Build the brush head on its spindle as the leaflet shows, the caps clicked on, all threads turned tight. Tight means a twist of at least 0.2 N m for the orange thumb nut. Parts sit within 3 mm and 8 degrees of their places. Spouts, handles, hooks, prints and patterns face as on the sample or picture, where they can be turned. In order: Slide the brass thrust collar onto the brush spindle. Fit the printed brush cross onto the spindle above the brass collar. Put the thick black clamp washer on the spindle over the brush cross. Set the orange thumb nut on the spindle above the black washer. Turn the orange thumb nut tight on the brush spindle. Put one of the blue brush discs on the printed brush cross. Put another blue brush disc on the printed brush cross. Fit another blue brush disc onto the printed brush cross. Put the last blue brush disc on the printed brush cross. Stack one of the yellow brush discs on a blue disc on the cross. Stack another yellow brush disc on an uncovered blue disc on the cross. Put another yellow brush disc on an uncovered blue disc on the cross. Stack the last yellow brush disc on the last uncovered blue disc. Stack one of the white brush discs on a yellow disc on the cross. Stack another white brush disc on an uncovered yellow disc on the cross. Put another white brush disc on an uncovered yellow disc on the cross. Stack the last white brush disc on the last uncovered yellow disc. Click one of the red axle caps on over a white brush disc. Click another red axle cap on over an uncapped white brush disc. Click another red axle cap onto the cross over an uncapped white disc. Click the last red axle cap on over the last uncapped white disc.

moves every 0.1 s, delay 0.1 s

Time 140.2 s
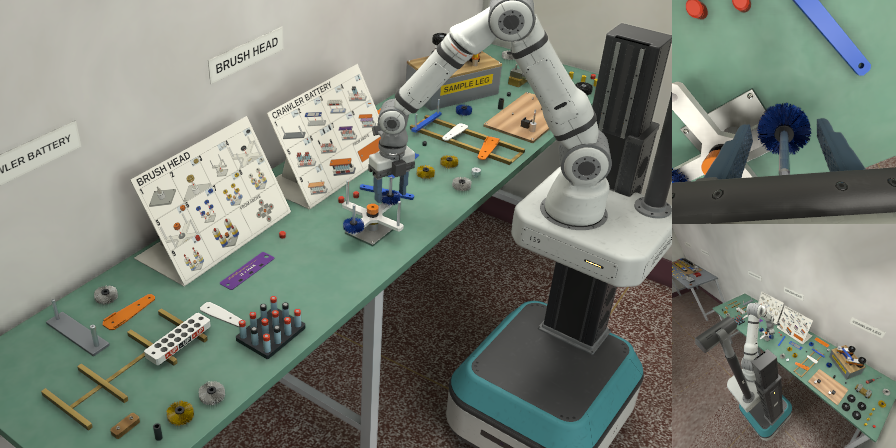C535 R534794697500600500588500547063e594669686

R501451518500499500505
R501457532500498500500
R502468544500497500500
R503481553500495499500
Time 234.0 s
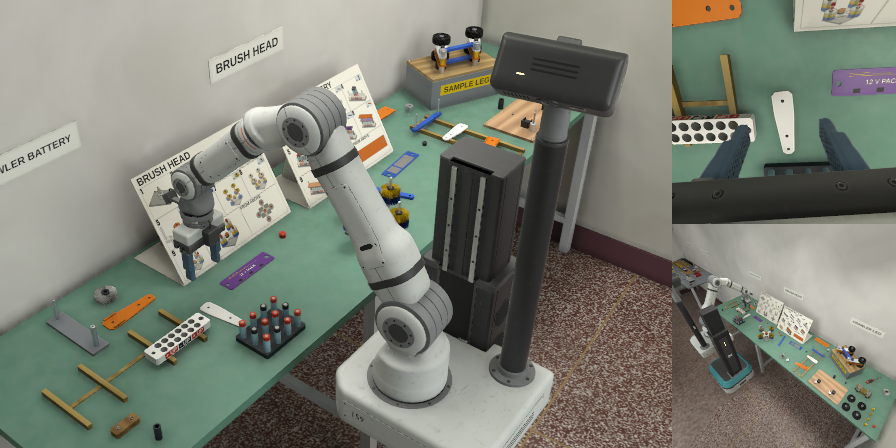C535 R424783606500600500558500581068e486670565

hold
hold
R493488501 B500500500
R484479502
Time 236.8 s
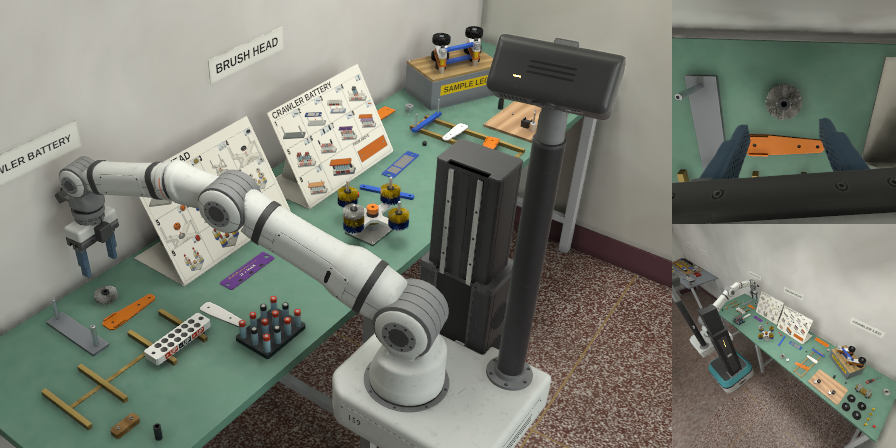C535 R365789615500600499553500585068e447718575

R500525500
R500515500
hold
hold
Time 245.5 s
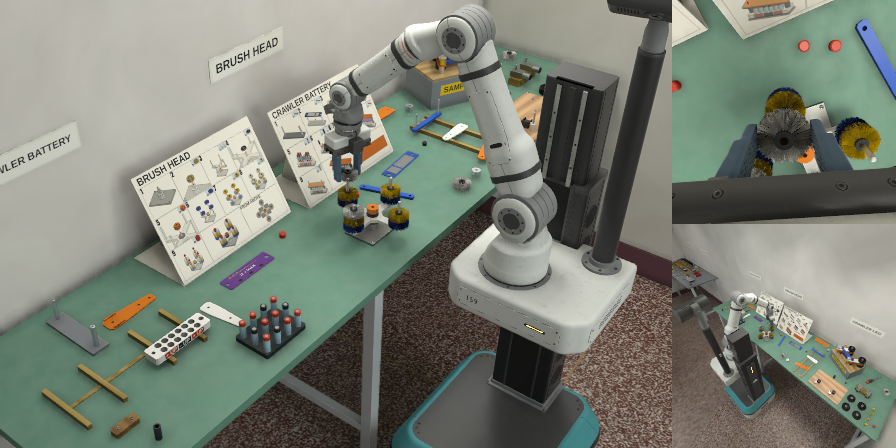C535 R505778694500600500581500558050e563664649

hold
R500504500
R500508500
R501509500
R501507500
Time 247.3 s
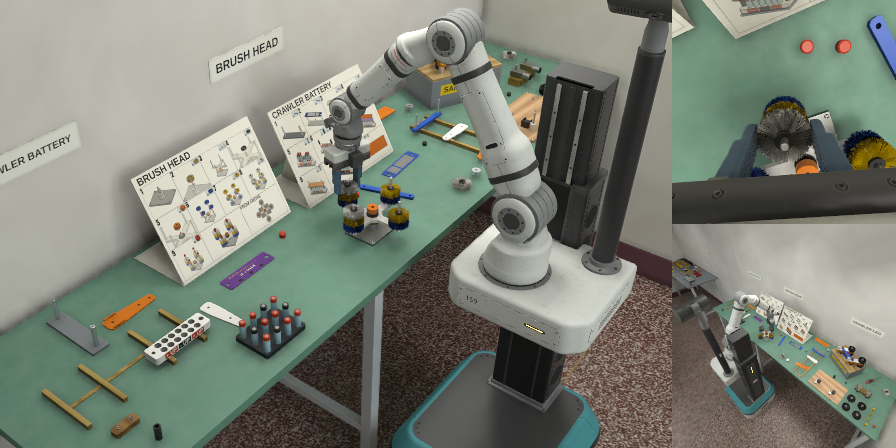C535 R505788694500600500581500558050e559667652

hold
hold
R500497500
R500483500
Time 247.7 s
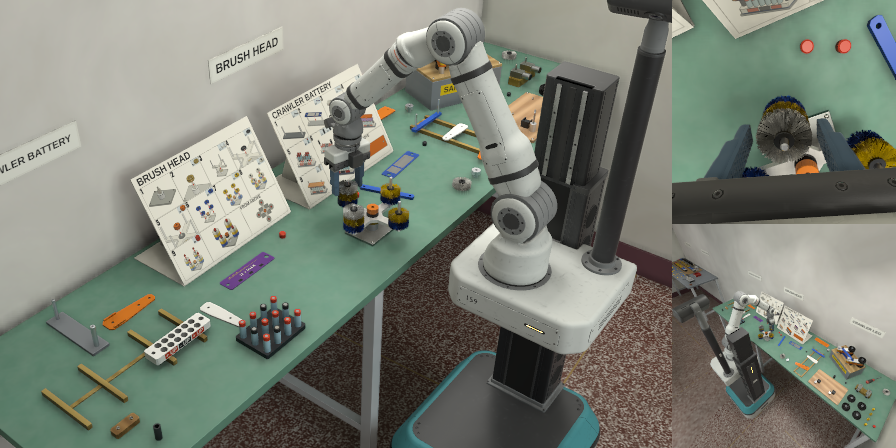C535 R505788694500600500581500558063e559667652

R501467500
R508455502
R517454505500501500506
R525466509500506500500
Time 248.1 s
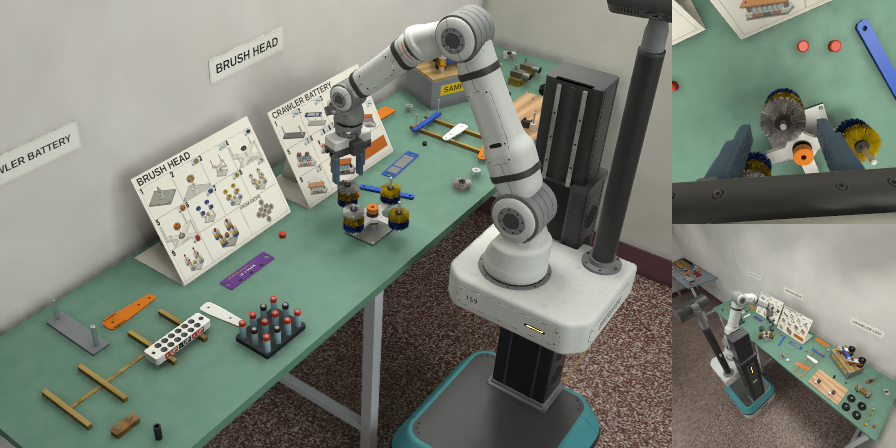C535 R506777694500600500581500558063e565664648

R531483510500511500500
R535499511500516500500
R538507512500518500500
R543512514500520499500
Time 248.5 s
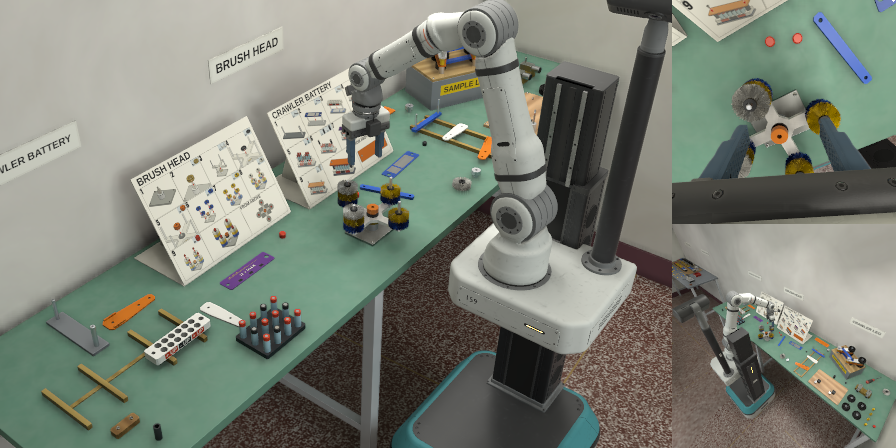C535 R518768698499600500588500547069e575659644

R548514516500520499500
R550516518500519500500
R549516519500519500500
R548516520500520499500
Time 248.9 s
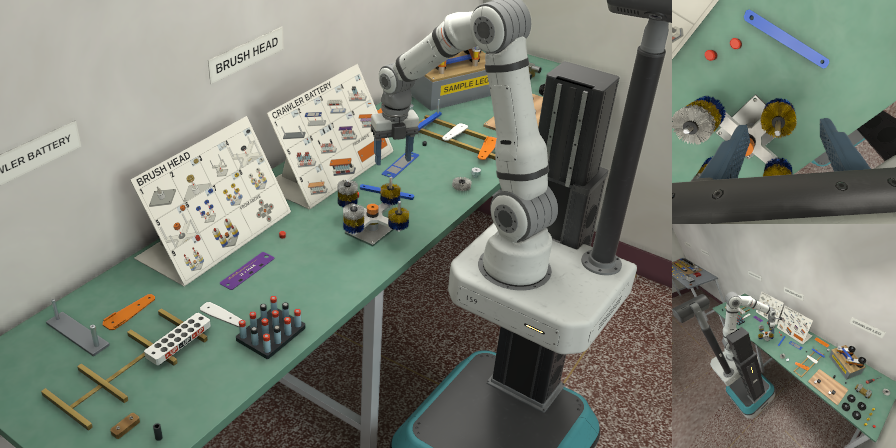C535 R537773704499600500598501520069e581658646

R547516522500520499500
R546517524500520500500
R544517526500519500500
R543517528501519499500
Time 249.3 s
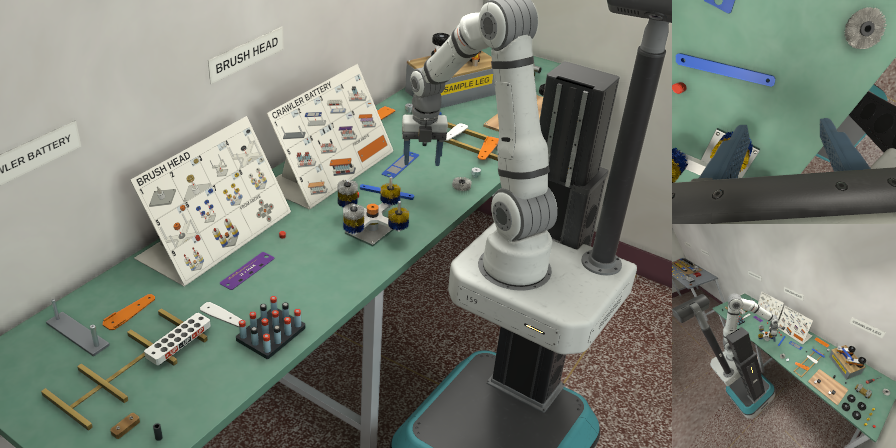C535 R556780712499600499600501492069e585659651

R541517529501519499500
R540517529500520499500
R538517528500519499500
R532517523500517499500
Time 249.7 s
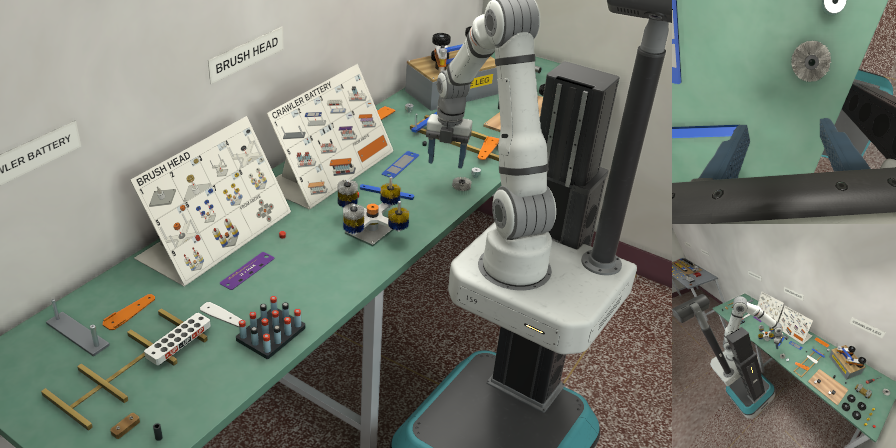C535 R574787724499600499594500465069e589663662

R524518518501514500500
R515522511501509500500
R509526507
R504518503
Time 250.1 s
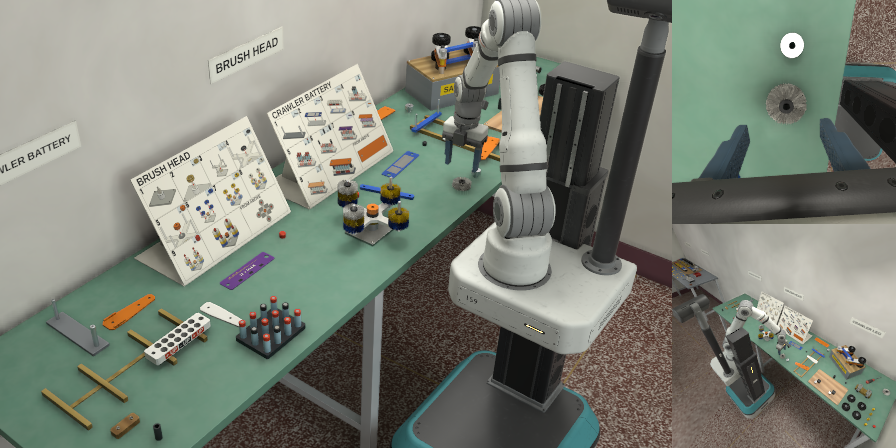C535 R584795731499600500585501447069e593667671

R501507501
hold
hold
R500509500
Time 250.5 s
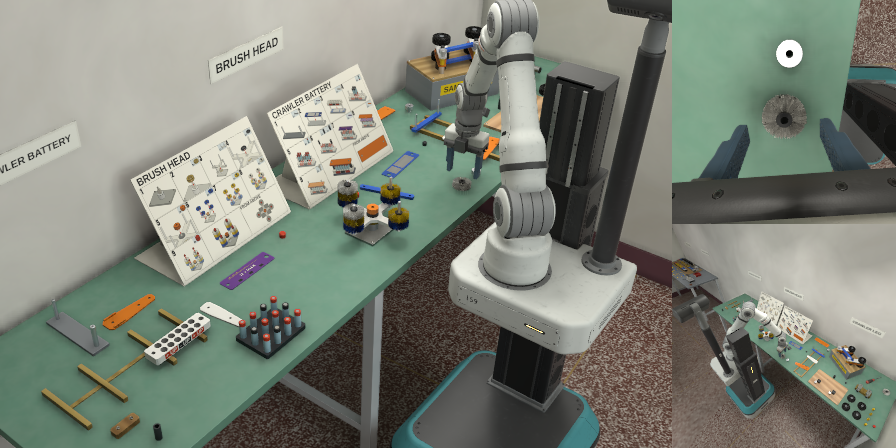C535 R585800732500600500585500447069e593669675

R500517500
R500520500
R500517500
R500515499
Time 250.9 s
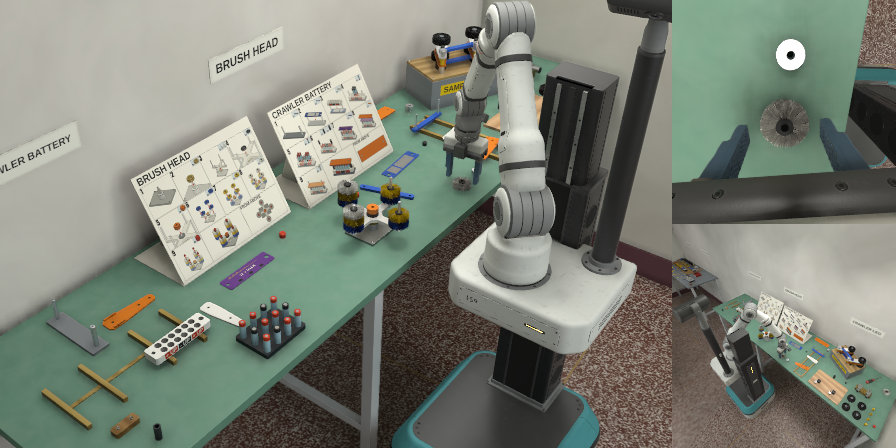C535 R585805732500600500585500447069e592672678

R500513500
hold
R500502500
hold
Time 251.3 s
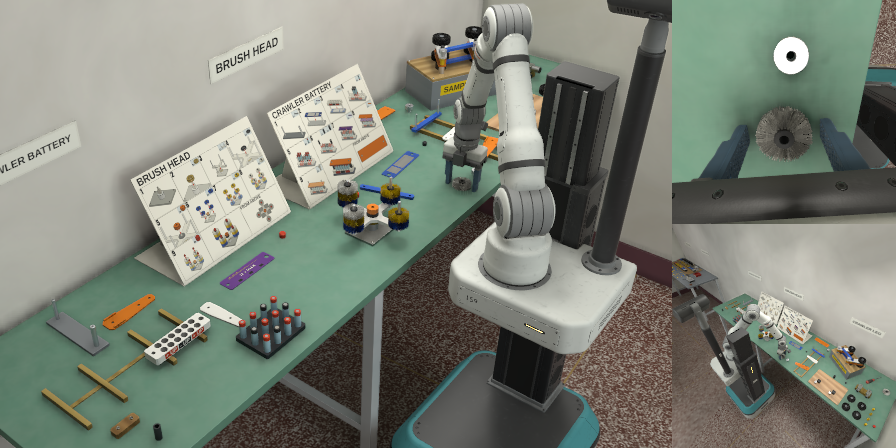C535 R585810732500600500585500447069e592675682

R500500500500500500478
hold
hold
hold
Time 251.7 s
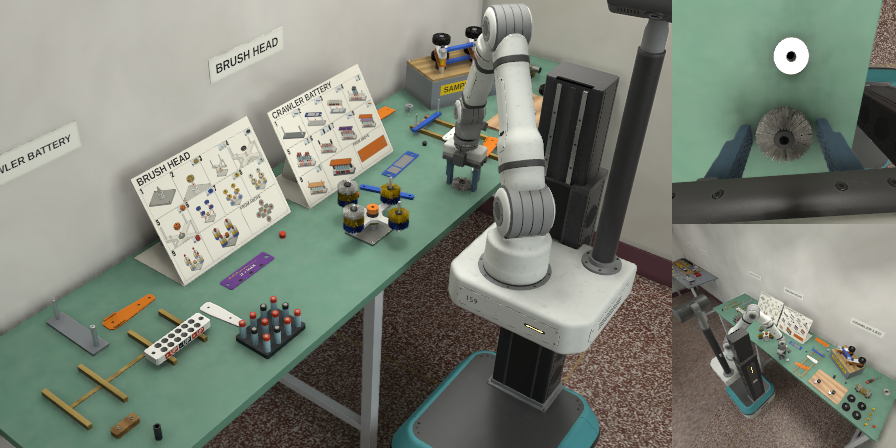C535 R585810732500600500585500447058e592675682

hold
hold
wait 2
R500484500
R500466500
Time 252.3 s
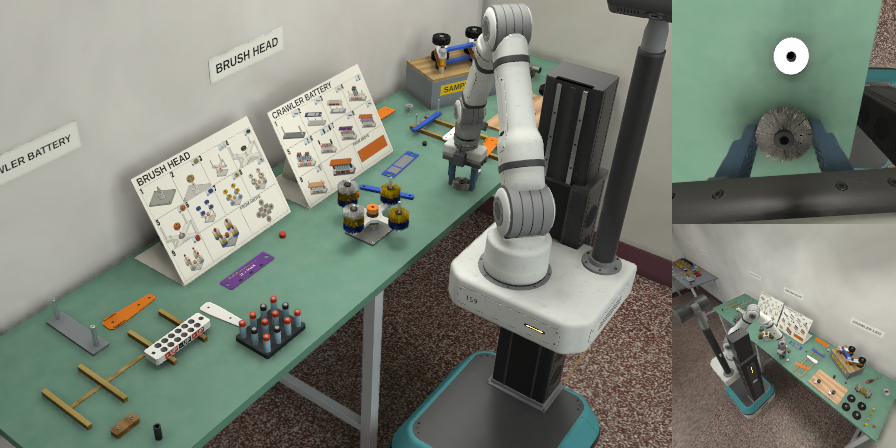C535 R585810732500600500585500447051e592675682

R500451499
R499446498
R495445494
R490448487499499500500
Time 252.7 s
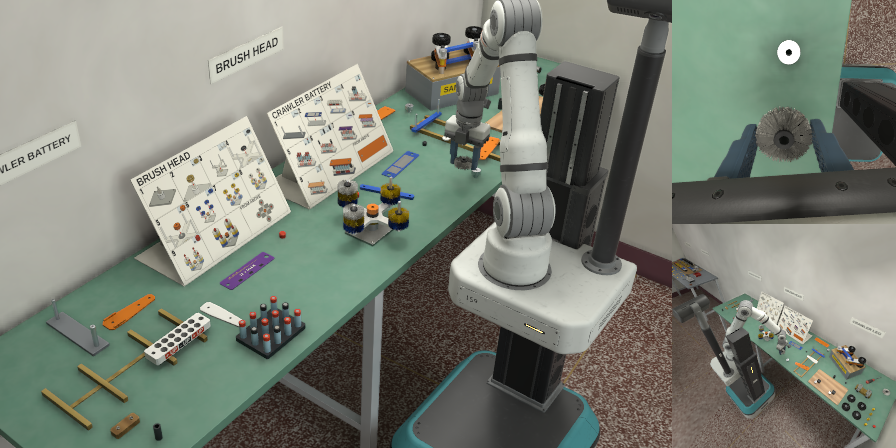C535 R585790732500600500585500447051e593667670

R484460479500495500500
R479473473500490500500
R477486470500486500500
R476494469499483500500
